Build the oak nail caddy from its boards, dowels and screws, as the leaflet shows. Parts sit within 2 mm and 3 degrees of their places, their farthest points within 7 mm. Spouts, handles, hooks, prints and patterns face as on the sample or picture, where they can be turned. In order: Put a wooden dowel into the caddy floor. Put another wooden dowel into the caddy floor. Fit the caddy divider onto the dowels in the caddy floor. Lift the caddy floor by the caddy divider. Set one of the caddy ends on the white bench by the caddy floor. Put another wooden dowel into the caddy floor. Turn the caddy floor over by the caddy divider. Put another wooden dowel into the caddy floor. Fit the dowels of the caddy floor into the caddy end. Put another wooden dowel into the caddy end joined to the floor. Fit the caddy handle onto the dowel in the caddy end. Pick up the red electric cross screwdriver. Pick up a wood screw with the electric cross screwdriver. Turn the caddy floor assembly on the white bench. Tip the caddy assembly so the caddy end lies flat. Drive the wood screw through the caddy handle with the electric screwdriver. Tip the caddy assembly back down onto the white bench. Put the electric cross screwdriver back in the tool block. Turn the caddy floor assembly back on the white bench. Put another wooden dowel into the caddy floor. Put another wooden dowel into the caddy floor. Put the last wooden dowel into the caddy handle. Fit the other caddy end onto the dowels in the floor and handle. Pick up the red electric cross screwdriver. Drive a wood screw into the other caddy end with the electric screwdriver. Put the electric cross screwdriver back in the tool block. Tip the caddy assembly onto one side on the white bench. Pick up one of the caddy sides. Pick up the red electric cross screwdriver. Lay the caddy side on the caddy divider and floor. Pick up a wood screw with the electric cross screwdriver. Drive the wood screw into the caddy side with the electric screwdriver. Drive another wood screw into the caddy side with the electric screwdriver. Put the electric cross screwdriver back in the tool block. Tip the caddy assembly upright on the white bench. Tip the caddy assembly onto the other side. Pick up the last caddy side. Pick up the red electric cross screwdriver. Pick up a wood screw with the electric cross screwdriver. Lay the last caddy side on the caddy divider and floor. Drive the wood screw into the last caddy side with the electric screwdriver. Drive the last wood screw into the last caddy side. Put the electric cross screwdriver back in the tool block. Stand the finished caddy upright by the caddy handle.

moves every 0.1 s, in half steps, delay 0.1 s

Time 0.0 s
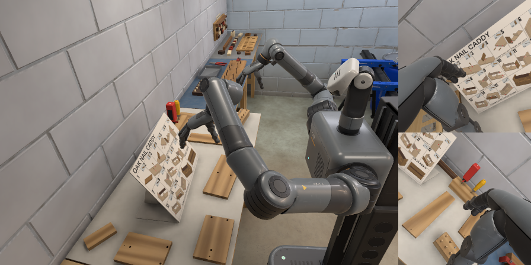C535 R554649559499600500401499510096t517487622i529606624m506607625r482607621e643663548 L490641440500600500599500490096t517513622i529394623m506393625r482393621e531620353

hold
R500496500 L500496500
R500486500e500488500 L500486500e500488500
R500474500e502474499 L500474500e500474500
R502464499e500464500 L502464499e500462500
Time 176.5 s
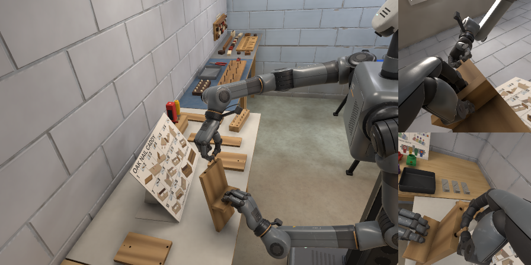C535 R500654430513597479426496433000t517535607i525554609m506545564r487542557e579621510 L513689413423517562507598482009t517468623i525441625m506443624r487444621e631680367

R502510499
R502508499
R502506499
hold
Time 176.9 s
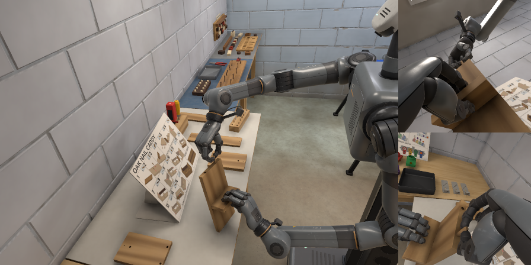C535 R500655429513597478426494433000t517535607i525554609m506545564r487542557e579623511 L513689413423517562507598482009t517468623i525441625m506443624r487444621e631680367

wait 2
Rt502504499i500496497r500501500
Lt509453472i497531483m500515492r500507497
Rt501502499i500497498
R500502500t500501500i500499500r500499500
Rt500499500i500501501
Rt500498500i500502500
Rt500497500i500502500
Rt500497500i500503500
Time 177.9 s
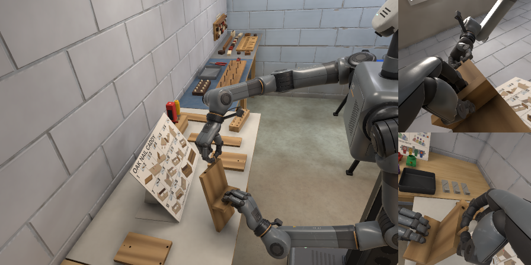C535 R501656429513597478426495433000t517534607i525556609m506545564r487542557e579623511 L513689413423517562507598481009t518468623i525442625m506443624r487445621e631680367

Rt500494500i501507500m500499503r500499502
Rt500496500m500499507r500499505
Rt500499500m500498507r500499505 L499502498
R499500498m500500507r500499506
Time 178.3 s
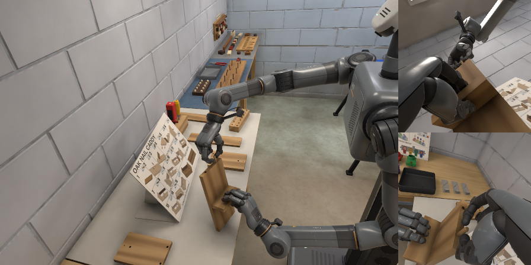C535 R501656429513597478426494433007t517529607i525561609m506544567r487541559e579623511 L513689413423517562507598481009t518468623i525442625m506443624r487445621e631680367

Rm500500505r500499505
Rr500500504
R498496501
R496486501
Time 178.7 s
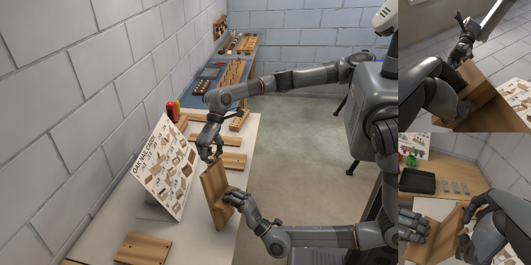C535 R501656429513597478426494433007t517530607i525563609m506544574r487540566e579623511 L513689413423517562507598481009t518468623i525442625m506443624r487445621e631680367

R494476502r500500501
R492470500502500499500
R488470495504500499500
R480480483507498496500
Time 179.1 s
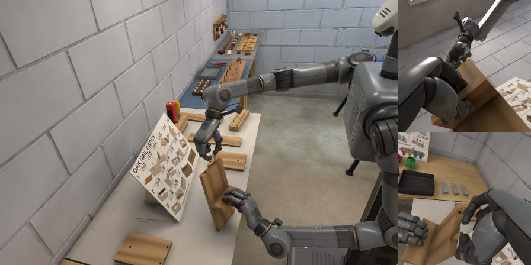C535 R499650429513597479426495433007t517530607i525563609m506544574r487540567e578619508 L513689413423517562507598481009t518468623i525442625m506443624r487445621e631680367

R476494476511498495500
R482508476509498495500
R489516484507498496500
R496516493 Lt507453471r500506498
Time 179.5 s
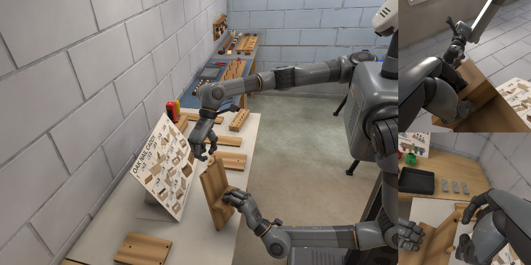C535 R495650425517597485427502432007t517530607i525563609m506544574r487540567e576614496 L513689413423517562507598481009t518468623i525442625m506443624r487444621e631680367

R499510498
R501506502
hold
hold
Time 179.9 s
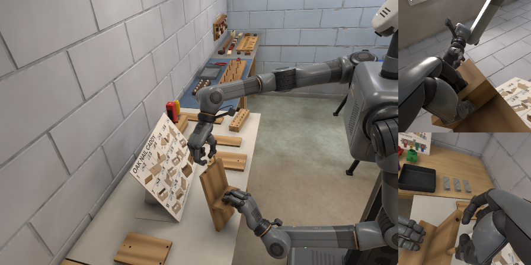C535 R495652424518597486427503432007t517530607i525563609m506544574r487540567e576615496 L513689413423517562507598481009t517468623i525442625m506443624r487444621e631680367

R502504499501502502500
R504508499
R506516498
R508522498
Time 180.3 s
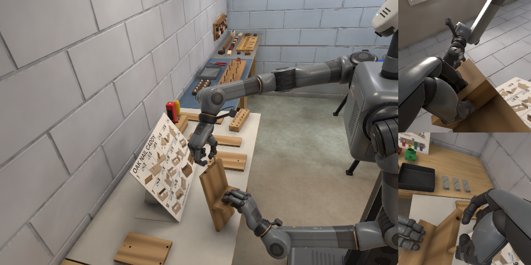C535 R495653424516598486426503432007t517530607i525563609m506544574r487540567e576615497 L513689413423517562507598482009t517468623i525442625m506443624r487444621e631680367

R508526498501500502500t501500501
R506530498t501499502
R504534499
R503538497
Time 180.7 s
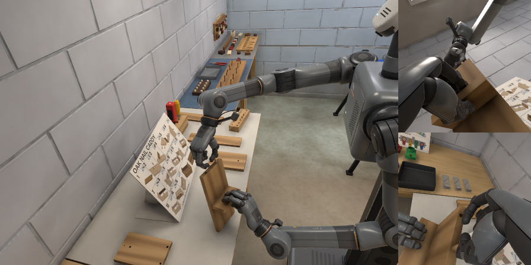C535 R497656424515598486426502432005t517532606i525563609m506544574r487540567e576618498 L513689412423517562507598482009t517468623i525442625m506443624r487444621e631680367

R503538497t500497503
R505538496
R503540497t500496504
Rt501495505
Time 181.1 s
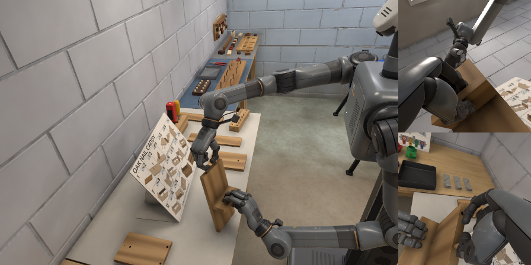C535 R497657423516598486426502432004t517533605i525563609m506544574r487540567e576618498 L513689412423517561507598482009t517468623i525442625m506443624r487445621e631680367

Rt501494506
hold
R503540497t500493506 L497500503
Rt500493506
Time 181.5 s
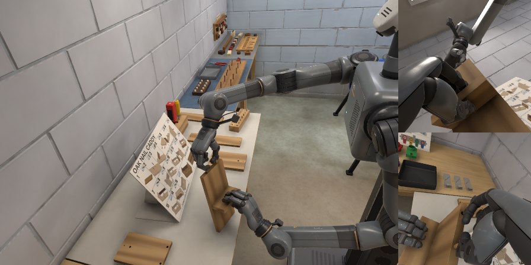C535 R497657423516598487426503432004t518532605i525563609m506544574r487540567e576618498 L513689412423517561507598482009t517468623i525442625m506443624r487445621e631680367

R502540499t500492507
R500540500 L495500506
R500536500t500492507
R500528500t500492506
R498502501t500492506 L495500506i497530483m500514493r500507497
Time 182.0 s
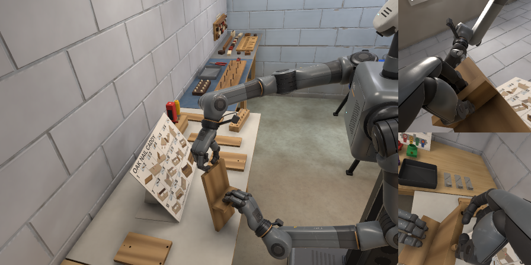C535 R497658423516598487427503432005t518531608i525563608m506544574r487540567e576618498 L513689412423517562507598482009t517468623i524442625m506443624r487444621e632680367

R497482503t500492505
R497464511495500504500
R498456521490500507500
R503472539484498511500t500503497
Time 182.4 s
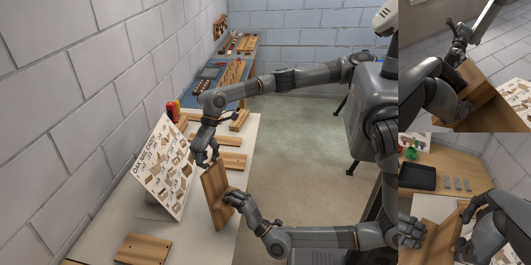C535 R496653425515598485427500432013t518524613i525563609m506544574r487540567e576617502 L513689412423517562507598482009t517468623i524442625m506443624r487444621e632680367

R510492553477498513500t500506495
R513508563472498517500
R516518568470498519500
R521524569470500519500t500502499
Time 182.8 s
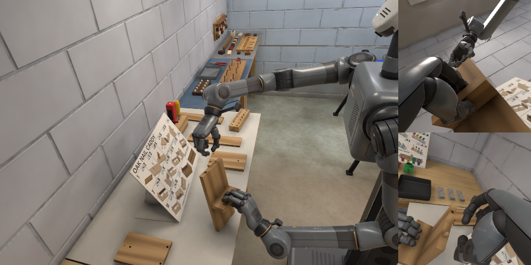C535 R498651436504595468429480433008t518529608i525563609m506544574r487540567e584629521 L513689413423517562507598482009t517468623i525442625m506443624r487444621e631680367

R520526567471502521500
R520526567471506521500
R521526569473510521500
R519528571473512523500
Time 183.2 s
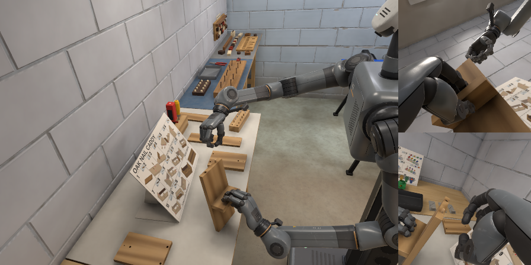C535 R502655449489586451432458440006t518530608i525563609m506544574r487540567e596643530 L513689413423517562507598482009t517468623i525442625m506443624r487445621e631680367

R519528571475514522500
R521528569477518520500
R521528569479522519500e587574484
R521528571482526518500e586570474
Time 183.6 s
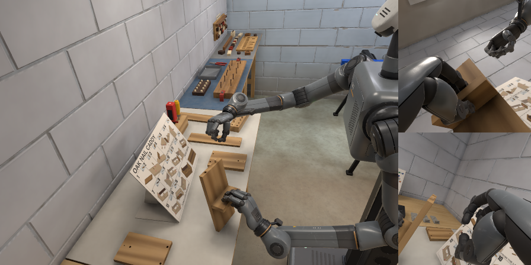C535 R506661466467571437435435460006t518530608i525563609m506544574r487540567e619663533 L513689413423517562507598482009t517468623i525442625m506443624r487445621e632680367

R521528571484528517500e583562469
R521528569486530515500e579552464
R521528569487532512500e572546455
R521528569490532509500
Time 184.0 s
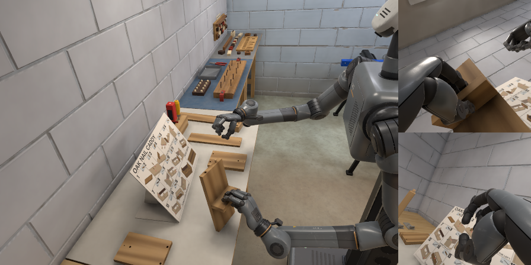C535 R510667482445558440438424483006t518530608i525563609m506544574r487540567e637675525 L513689413423517562507598482009t517468623i524442625m506443624r487445621e632680367

R521528569492534507500
R521526569493536504500
R521526569496536501500
R519526570497536497500
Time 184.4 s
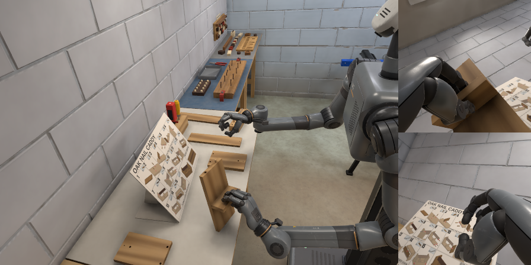C535 R514672498429552453440420504006t518530608i525563609m506544574r487540567e649681516 L513689413423517562507598482009t517468623i525442625m506443624r487445621e632680367

R519526570498536494500
R519524570500536492500
R517524570500534487500
R517522570501532483500
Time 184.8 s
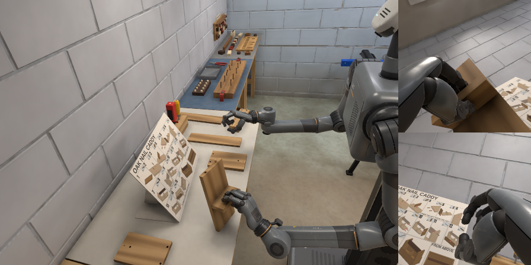C535 R518678514421556473439424521006t518530608i525563609m506544574r487540567e657680517 L513689413423517562507598482009t517468623i525442625m506443624r487445621e632680367

R515522571503530480500
R516522575502528479500e508412631
R517526576503526474500e498418599
R516526575504524472500e491422580
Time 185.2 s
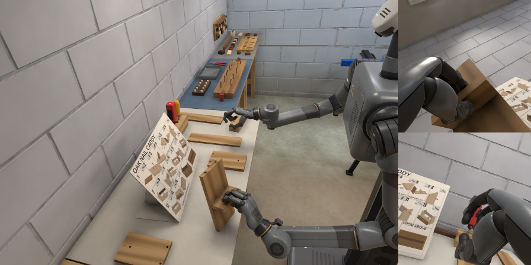C535 R522683531427567490434433535006t518530608i525563609m506544574r487540567e660663544 L513689413423517562507598481009t517468623i525442625m506443624r487445621e632680367

R516524575503522470500
R514524575503518468500
R512524576502514464500
R512522576502512464500
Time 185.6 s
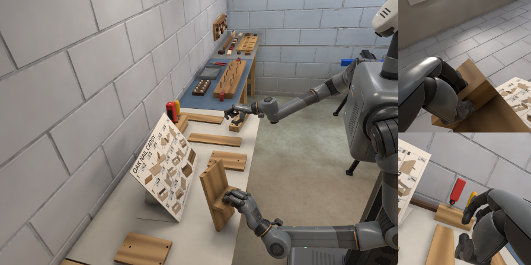C535 R525689547444583502426449544006t518530608i525563609m506544574r487540567e657648556 L513689413423517562507598482009t517468623i525442625m506443624r487445621e632680367

R512522576500508465500
R514522575499504463500
R512522574499502463500e466428527
R512524574497498463500
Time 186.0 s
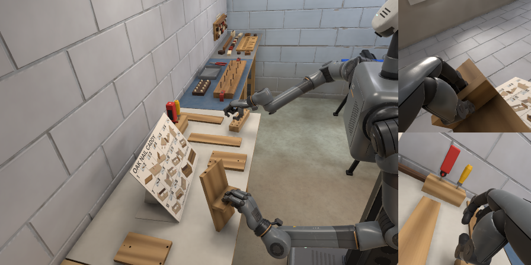C535 R529694562465594504418467547006t518530608i525563609m506544574r487540567e653637562 L513689413423517562507598482009t517468623i525442625m506443624r487445621e632680367

R511524572495496464500
R511526564495496468500
R507530552494496475500
R506536534497496482500
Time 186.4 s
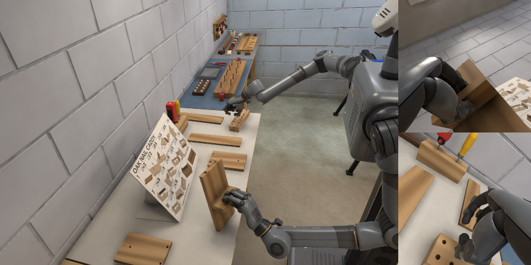C535 R532701579492600501411493545006t518530608i525563609m506544574r487540567e642625565 L513689413423517562507598482009t517468623i525442625m506443624r487445621e632681367

R503534518499498490500
R502526508
R500518500
hold
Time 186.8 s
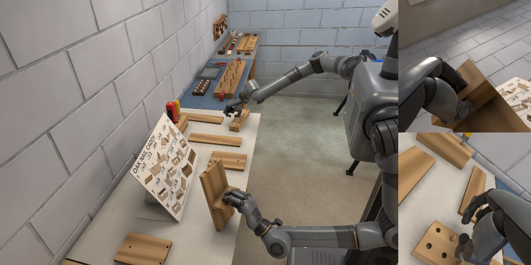C535 R533707583499600499410500544006t518530608i525563609m506544574r487540567e640627564 L513689413423517562507598482009t517468623i525442625m506443624r487445621e632681367

hold
R500500500
R500504500
R502506499
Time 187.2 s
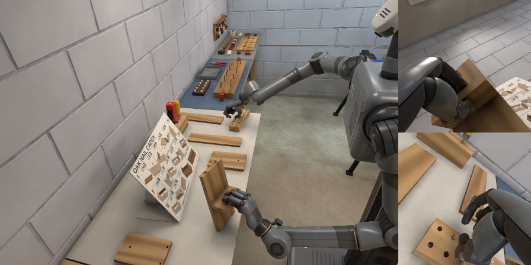C535 R533708582499600500410499544006t518530608i525563609m506544574r487540567e640628564 L513689413423517562507598482009t517468623i525442625m506443624r487445621e632681367

R503512497
R505516496
R503518497
R502518499
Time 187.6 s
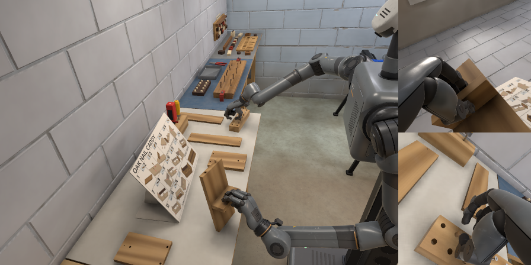C535 R534711582499600499410499544006t518530608i525563609m506544574r487540567e640629563 L513689413423517562507598482009t517468623i525442625m506443624r487445621e632681367

R502516499
R500514500
R500512500
R500508500
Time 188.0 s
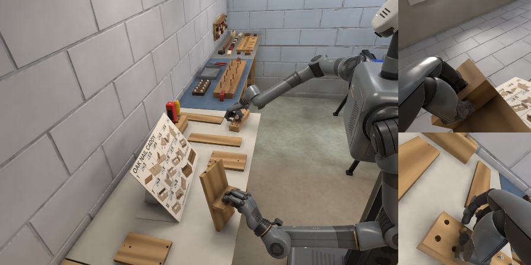C535 R534714582499600499410499544006t518530608i525563609m506544574r487540567e639631563 L513689413423517562507598482009t517468623i525442625m506443624r487445621e632681367

R500504500
hold
hold
Ri500498500 L498498501
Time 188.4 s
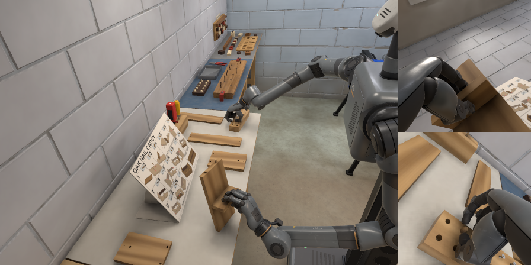C535 R534714582499600500410499544006t518530607i525563609m506544574r487540567e639632563 L513689413423517562507598482009t517468623i525442625m506443624r487445621e632681367

Rt500502499i500496499m500500497r500500497 L499496502
Rt500503499 L502492508500502500500
Rt500503499i500497499m500500497r500500497 L505488517500504500500
Rt500502500i500499500m500500497r500500497 L509488529501506502500
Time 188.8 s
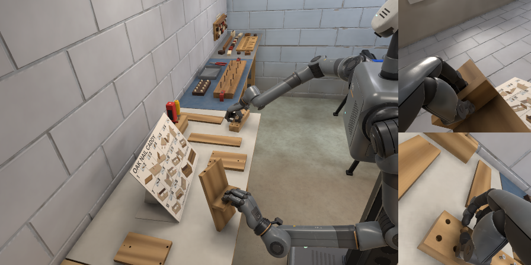C535 R534715582499600500410499544002t518533606i525559607m506544572r487540564e639632563 L513688414424518563508598481009t517468623i524442625m506443624r487445621e632680366

Rt500500501i500501501m500500497r500500497 L512490540501508502500
Rt500499501i500502501m500500497 L513492550501510502500
Rm500500499r500501499 L512496555501512502500
Rt500498501i500502501m500500501r500501501 L513498557501512502500
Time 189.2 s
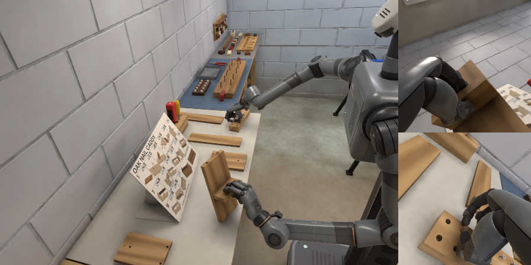C535 R534714582499600499410499544001t518533606i525560608m506544568r487541561e639632563 L516687425429518568506598481009t517468623i524442625m506443624r487445621e631681368

Rm500500502 L515498556500512500500e491504513
Rm500500502r500500502 L514498554500512500500e491504513
Rm500500502r500499502 L513498550501512502500
Rm500500502 L513502542501510502500e485500498
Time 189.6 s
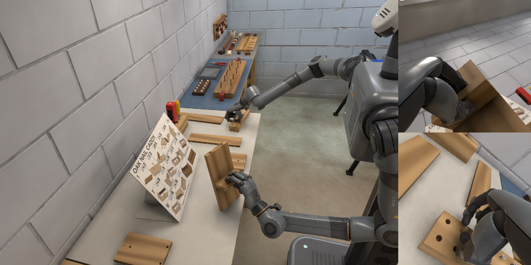C535 R534714582499600499410499544002t518533607i525560608m506544570r487541563e639632563 L518687436434518573504598480009t517468623i524442625m506443624r487445621e629682370

Rt499498501 L509504531500508500500e486498489
Rr500500501 L505506517e489500491
Ri500501501m500500501 L502508506
L501506502
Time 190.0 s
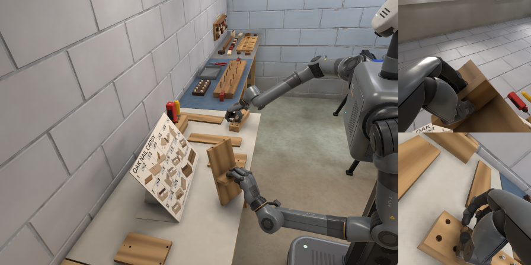C535 R534714582499600499410499544003t518533607i525561608m506544572r487540564e639632563 L520688442438518576504598480009t517468623i524442625m506443624r487444621e626682369

hold
hold
Rt500500501i500499500
Rt501502499i500497499
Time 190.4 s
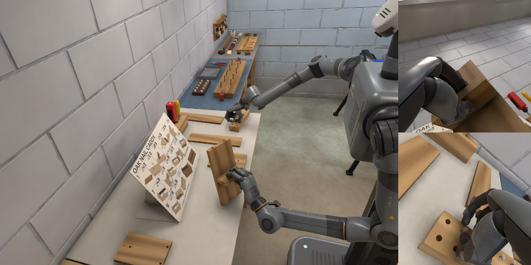C535 R534714582499600500410499544003t517532607i525561609m506544573r487541564e639632563 L520689442438518576503598480009t517468623i525442625m506443624r487444621e626682369

Rt501504499i500495498m500500497r500500497
R500502500
Rm500500497 L501502502
Rt500502500i500498500m500500497r500500497
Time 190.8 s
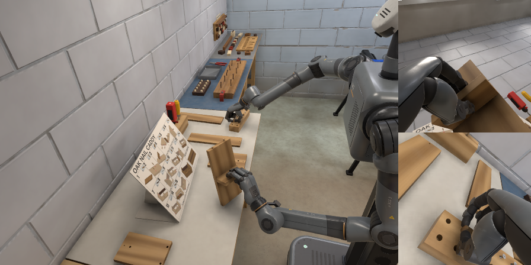C535 R534715582499600499410499544000t518535606i525556607m506544570r487541562e639632563 L520689442438518576503598480009t517468623i525442625m506443624r487444621e626682369

Rm500500497
Rt500502500i500498500m500500497r500500497
Rt500503499i500497499m500500497r500501497
Rm500500497
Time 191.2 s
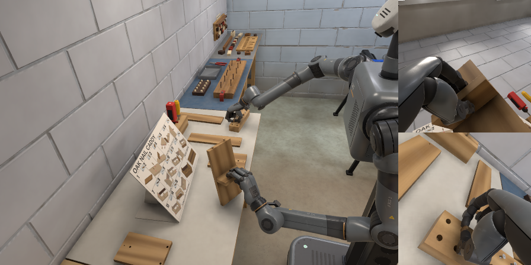C535 R534715582499600499410499544000t518536606i525556607m506544566r487541558e639632563 L520689442438518576503598480009t517468623i525442625m506443624r487444621e626682369

Rm500501498
Rm500501498r500501499
R500498500t501503499
R500494500
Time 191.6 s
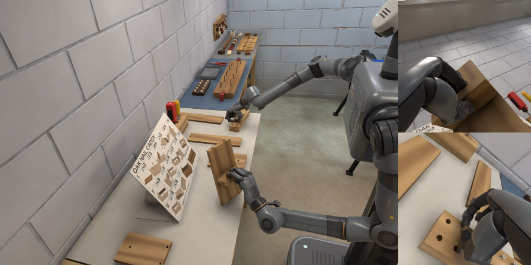C535 R534714582499600500410499544000t517536606i525555607m506545563r487542557e639632563 L520689442438518576503598480009t517468623i525442625m506443624r487444621e626682369

R501490502r500501500
R501486502i500497499 L502502499
R500480500
R499472498
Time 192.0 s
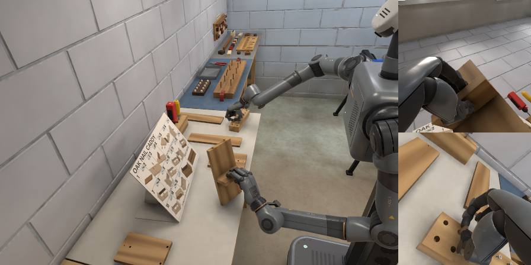C535 R534711582499600499410499544000t518536606i525555608m506545563r486543557e640630563 L520689442438518576503598480009t517468623i525442625m506443624r487444621e626682369

R499466496
R494460485499498498500
R488456468499494498500e495474506
R484456446498492499500e493476504
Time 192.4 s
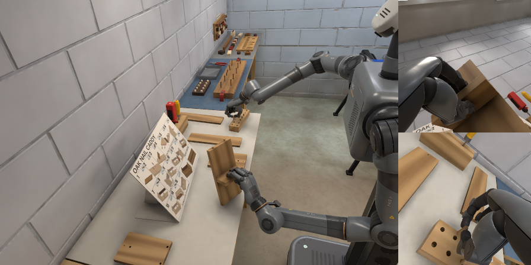C535 R533704579499600500410500543000t518536606i525555608m506545563r486543557e641627564 L520689442438518576503598480009t517468623i525442625m506443624r487444621e626682369

R481458429495490497500e492480502
R475458418495488497500
R474458412495488497500
R474460412493488498500
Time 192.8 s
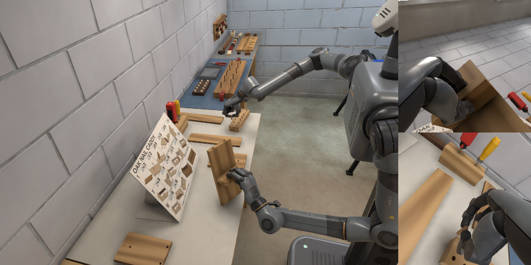C535 R529695563501600497407502536000t518536606i525555608m506545563r486543557e639622565 L520689442438518576503598480009t517468623i525442625m506443624r487444621e626682369

R474460412493486498500
R473460410495486497500
R474458412495488497500 Lt509453472i497530484m500514493r500508496
R474460412495488497500e462494491
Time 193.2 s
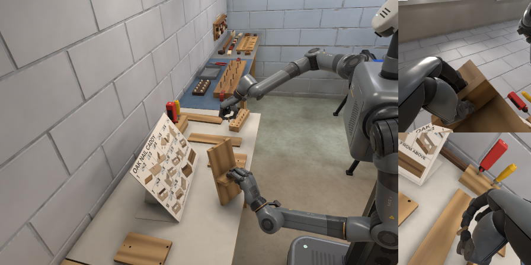C535 R522685541504600493403505525000t518536606i525555608m506545563r486543557e631622563 L520689442438518576503598480009t517468623i525442625m506443624r487444621e626682369

R474460412496486499500e459492489
R474460412494486500500
R473460410493488498500
R473458410495488497500
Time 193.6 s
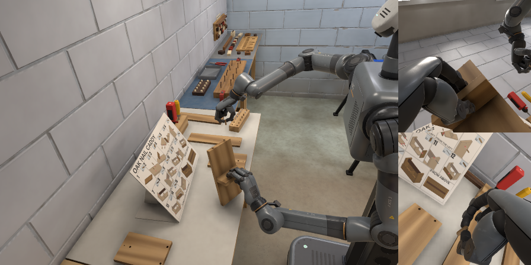C535 R517676521506599489401507515000t518536606i525555608m506545563r486543557e622622560 L520689442438518576503598480009t517468623i525441625m506443624r487444621e626682369

R473458410495488497500
R474460412493488498500
R474460412494486500500e448488472 Lt508453472i497531483r500507497
R474458412496486499500e447486468
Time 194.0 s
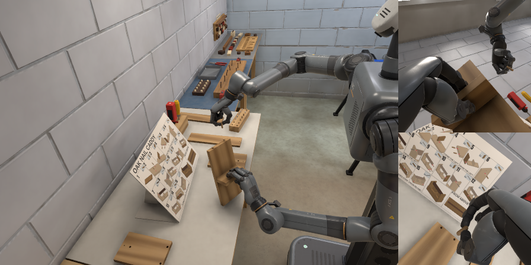C535 R511667501508599486401509505000t518536606i525555608m506545563r486543557e610621554 L520689442438518576503598480009t517468623i525441625m506443624r487444621e626682369

R473458410495488497500
R473460410495488497500
R474460412496488499500
R474460412494488500500
